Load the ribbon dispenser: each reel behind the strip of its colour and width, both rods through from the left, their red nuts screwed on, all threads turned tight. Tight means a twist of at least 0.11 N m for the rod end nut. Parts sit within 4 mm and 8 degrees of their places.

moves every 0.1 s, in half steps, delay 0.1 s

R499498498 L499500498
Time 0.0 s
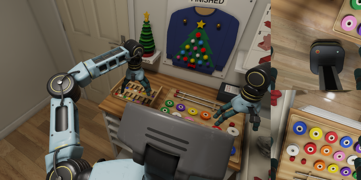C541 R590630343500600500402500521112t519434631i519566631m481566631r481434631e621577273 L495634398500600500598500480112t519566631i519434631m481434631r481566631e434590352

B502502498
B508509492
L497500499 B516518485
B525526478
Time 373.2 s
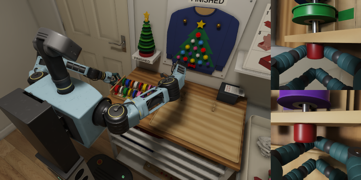C541 R543691449464593490544527586000t517492629i519505628m481506628r481494628e533624385 L458691493565563543469573439017t518516630i519483631m481495630r481505630e352626470

Rt502491503i500508503
Rt503493502
R496498498t504495501 L497498499500500500500
Rr500499500
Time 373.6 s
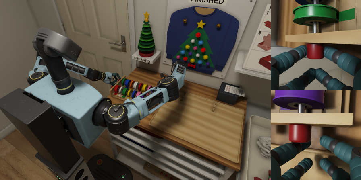C541 R543691449463592489544527586012t517485632i519513631m481513631r481487631e532624386 L458691493565562544470574440017t518516630i519483631m481495630r481505630e352626470

L499498498
Rt503499500
Rt503500500
R493494497500500500500 Lt501476488i499540472
R493496497502500496500t503501500 Li499540472
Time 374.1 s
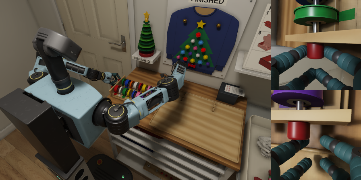C541 R544691449464593489544527586013t519484632i519513631m481513631r481486631e532624386 L458691493565562544470574440017t518516630i519483631m481495630r481505630e351626470

R493496497508500493500 Li499540472
R493498497512500488500t502501500 Li499540473
R492498498516500484500 Li499540472
R492500498518500480500t501501499 Li499540472
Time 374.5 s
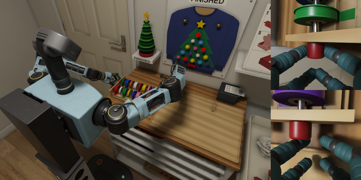C541 R544692448470595494545520587011t519486632i519513631m481513631r481486631e535622381 L458691493565562543470574440017t519516630i519483631m481495630r481505630e351626470

R492500498522500478500 Li499540472
R492500498520500479500 Li499540472
R492500498519500482500 Li499540472
R493498500513500487500 Li499540472
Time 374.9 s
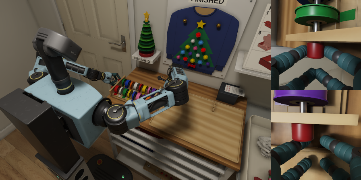C541 R544693448482598505546504589011t519486631i519513631m481513631r481486631e539618373 L458691493565562543469574440017t518516630i519483631m481495630r481505630e351626470

R493500500 Li499540472
R497502499503500498500t501500500 Li499540472
R501500497 Li499540472
R504498495 Li499540472
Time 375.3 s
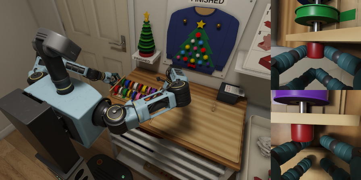C541 R544693448485599508546500589011t519486631i519513631m481513631r481486631e540618371 L458691493565562543469574440017t518516630i519483631m481495630r481505630e352626470

R508496493 Li499540472
R509496492 Li499540472
R509494492t500501500 Li499540472
R508492490501500502500t499489500i500511500m500511500r500489500 Li499540472
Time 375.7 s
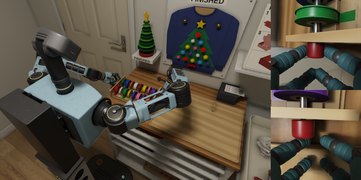C541 R545693448484598508546500589011t520486631i519513631m481513631r481486631e540618371 L458691493565562543469574440017t519516630i519483631m481495630r481505630e352626470

R503490489502500503500t499484500i500516500m500516500r500485500 Li499540472
R498490489504500507500 Li499540472
R496490489505500509500 Li499540472
R495490487505500509500 Li499540472
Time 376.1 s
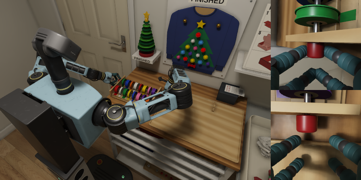C541 R546692446482598509546500589039t519472631i519527631m481527631r481473631e541618369 L458691493565562544469574440017t519516630i519483631m481495630r481505630e352626470

R495490487505500509500m500501500 Li499540472
R495490487503500510500r500499500 Li499540472
R497492490502500508500 Li499540472
Li499540472
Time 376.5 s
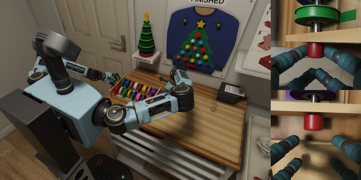C541 R545690445477597512546500589042t519471631i519529631m481529631r481471631e542618365 L458691493565562544469574440017t519516630i519483631m481495630r481505630e352626470

R498496497 Li499540472
Li499540472
Li499540472
Li499540472
R497500499t500502500i500497500m500497500r500503500 L499498498495502503500t500474487i499542469m500537469r500463469
R493500500500502500500t500505499i500492498m500492498r500508498 L498498501481506511500i499542468m500537468
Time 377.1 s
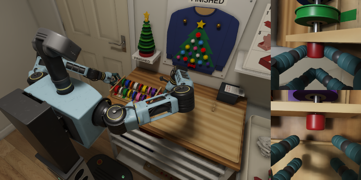C541 R545690444475596512546500589042t519471631i519529631m481529631r481471631e542618364 L458691493565562544469574440017t519516630i519483631m481495630r481505630e352626470

R489500502t500502499i500497499m500497499r500503499 L499498503466508521500i499542468r500463468
R488500503t500501500i500501500m500501500r500499500 L500496504450504530500i499542468e546436510
R489500504500502500500t500501501i500501501m500501501r500499501e497496507 L501496506439500534500t500474486i499542468e551460511
R487502505t500503500i500495500m500495500r500505500e497498507 L501496506429500540500i499542468
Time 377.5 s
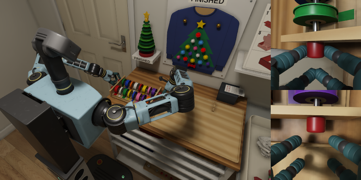C541 R543690445476596512546500589036t519473630i519526630m481526631r481475631e542618365 L458691493557578527459556428016t519516630i519483630m481495630r481505630e358617472

R487502505500504500500t500501500i500499500m500498500r500502500e498498508 L503496505419500544500i499542469
R485502506t500506499i500491498m500491498r500509498e498498504 L504498502413500545500t500473486i499541470
R485502506t500501500i500499500m500498500r500502500e498498504 L504498502411500546500i499540470
R485500506500502500500t500504501i500497501m500496501r500504501 L504498500421500540500i499540470
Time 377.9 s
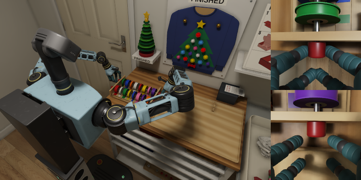C541 R542690445476596513548500588030t519476631i519523630m481522631r481478631e542618365 L458691494537593494451514414016t519517630i519485630m481495630r481505630e368617474

R485500506500502500500t500503501i500498501m500497501r500503501 L503498498435500532500i499540471
Rt500504501i500497501r500504501 L501496495458500520500i499540471
Rt500501500i500496500m500495500r500505500 Li499540470
R496498498i500501500m500495500r500505500 Li499540470
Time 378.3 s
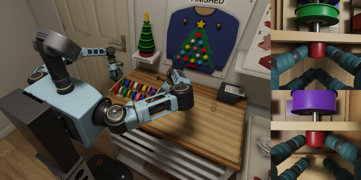C541 R540691447476596513549500587024t519480632i519520631m481518631r481483631e542617366 L458691494519588457452470417016t519517630i519484630m481495630r481505630e387624473

Ri500500499m500495500r500506500 Li499541470
Rm500495500r500505500 Li499541470
Rm500495500r500505500 Lt500472485i499541470
Ri500500501m500495500r500506500 Li499540470
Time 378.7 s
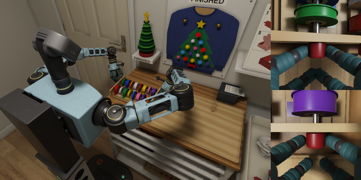C541 R539691447476596513549500587024t519480631i519520631m481512631r481489631e542617366 L458691493517587454453466418016t519517630i519484630m481495630r481505630e389625473

Ri500501500m500495500r500505500 Li499540470
Rm500495500r500505500 Li499540470
Rt500510496i500486495m500488494r500513493 Li499540470
Rt500522491i500469486m500473482r500528481 Li499540470
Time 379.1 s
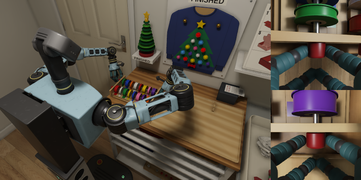C541 R539691447476596513549500587025t519480631i519521631m481508631r481493632e542617366 L458691493517587454453466418016t519517630i519484630m481495630r481505630e389625473

Rt500530484i500458473m500462468r500539467 Li499540470
Ri500458472m500462467r500538466 Li499540471
R499498498r500538467 Li499540471
L497498499502500499500i499540471
L497498499510500494500i499540471
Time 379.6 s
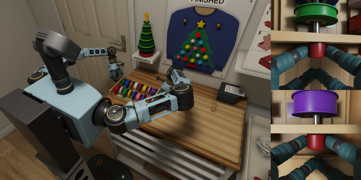C541 R539691447476596513549500587017t519484630i519517630m481505630r481496630e542617366 L458691493517587454453466418016t519517630i519484630m481495630r481505630e389625473

L496498498521500488500i499540471
L495498496533498481500i499540471
L495498496541498475500i499541470
L495496496546500472500t500473486i499541470
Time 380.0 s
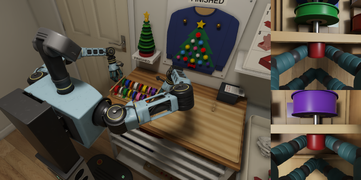C541 R539691447476596513549500587017t519484630i519517630m481505630r481496630e542617366 L458691493521590463452477415016t519516629i519484630m481495630r481505630e383623474

L494496494546500472500i499542469
L497496495539500476500t500474487i499543468
L497496495529500483500t499475488i499543468
Rt500529484i500461475 L498496497519500489500t499476489i499544467
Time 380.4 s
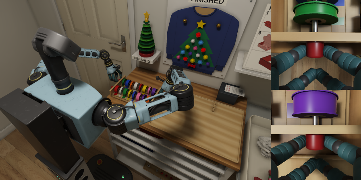C541 R539691447476596514549500587017t519483631i519516629m481505630r481496630e542617366 L458691493535593487451506413016t519515628i519482631m481495630r481505630e370618474

hold
hold
Li499544466
hold
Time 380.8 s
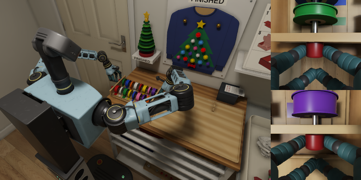C541 R539691447476596514549500587017t519482631i519516629m481505630r481496630e542617366 L458691493539592494451515414016t519514628i519482631m481495630r481505630e367617473

hold
Rt500519492i500475488m500475484r500526483
Rt500503499i500495499m500495498r500505498
Rt500498500i500502500m500502500r500498500
Rt500497500i500504500m500503500r500496500
Rt500494500i500507501m500510500r500490500
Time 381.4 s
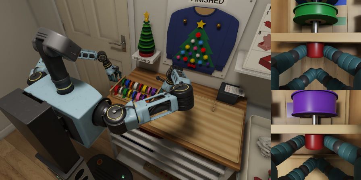C541 R539691447476596513549500587023t519479631i519518629m481508631r481493631e542617366 L458691493539592494451515414016t519516629i519483631m481495630r481505630e367617473

Rt500494499i500509501m500513500r500485500
Rt500497499i500507501m500512500 Lt500474487i499542468
Rt500502500i500501501m500508500r500491500
Ri500497500
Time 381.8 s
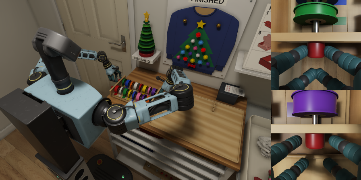C541 R539691447476596513549500587035t519474630i519526630m481520631r481480631e542617366 L458691493539592494451515414016t518516630i519484630m481495630r481505630e367617473

Ri500497500
Ri500498500
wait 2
Rt500497500i500503500m500504500r500496500 L499498498497502499500t500483493i499529484m500525483r500475483
R501496497 L499498498496502500500t500497499i500505498m500505498r500495498
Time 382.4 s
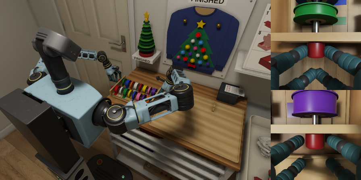C541 R539691447476596513549500587029t519477631i519523631m481522631r481477631e542617366 L458691493539592494451515414017t518516630i519484630m481495630r481505630e367617473

R504480495r500497500 L499498498493500504500t500502500i500498500m500498500r500502500
R509462492 L499498498491500505500t500501500i500499500m500499500r500501500
R513444490 L499500498490500506500t500502500i500498500m500498500r500502500
R518434487t500494500i500506500m500506500r500494500 L497496499488500507500t500504500i500497500m500495500r500505500
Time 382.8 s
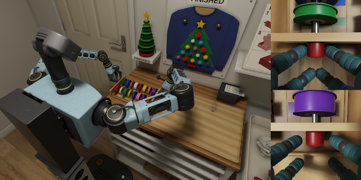C541 R540688447476596513549500587035t519474631i519525631m481526631r481474631e542616365 L458691493538592491451512414022t518519630i519481631m481493630r481507630e368618474

R525420483t500488500i500512500m500512500r500488500 L492482502t500511500i500490500m500483500r500517500
R530408480 L486464504495500503500t500508500i500492500m500483500r500517500
R533404478 L479446508t500502500i500496500m500487500r500513500
R533406478i500504500e496468489 L476434510498500501500t500503501i500496500m500490500r500510500
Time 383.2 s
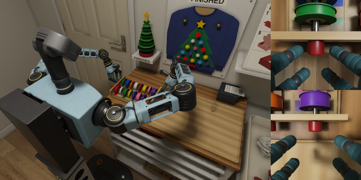C541 R544676444476596514549500587053t519464631i519534631m481535631r481465631e542613362 L457689493535593486450505413037t518527630i519474631m481481631r481519631e369618474

R528420481500500500500 L471420515497500502500t500511501i500489500m500485500r500515500
R521438485 L468408517497500502500
R511462491 L465404519495500503500
R504480495 L466408518495500503500m500496500r500504500
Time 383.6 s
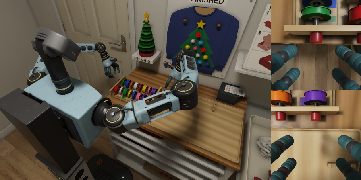C541 R550662441476596514549500587059t519462631i519538631m481538631r481462631e542608359 L453676496534593485451504413054t518536631i519465631m481466631r481534631e365614473

L471420515
L478436511497500502500e499476494
L485460506
R499500498
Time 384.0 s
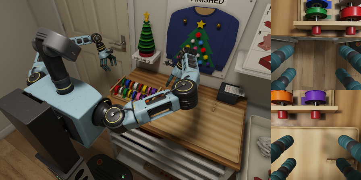C541 R550659441476596513549500587059t519462631i519538631m481538631r481462631e542607359 L448662499533593482451501413060t518538631i519462631m481463631r481537631e362610471

hold
hold
L499500498
hold
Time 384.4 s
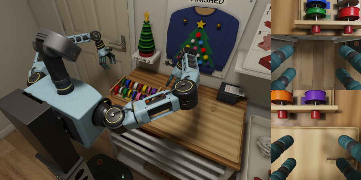C541 R550659441476596513549500587059t519462631i519538631m481538631r481462631e542608359 L447660499532593482451500413060t518538631i519462631m481463631r481537631e362608471

hold
hold
hold
hold
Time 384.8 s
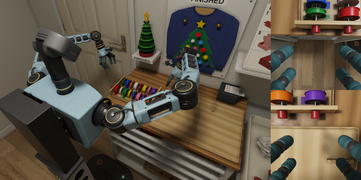C541 R550659441476596513549500587059t519462631i519538631m481538631r481462631e542608359 L447660499532593482451500413060t518538631i519462631m481463631r481537631e362608471

hold
hold
hold
hold
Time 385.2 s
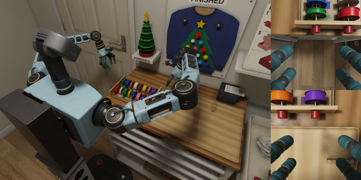C541 R550659441476596513549500587059t519462631i519538631m481538631r481462631e542608359 L447660499532593482451500413060t518538631i519462631m481463631r481537631e362608471

done
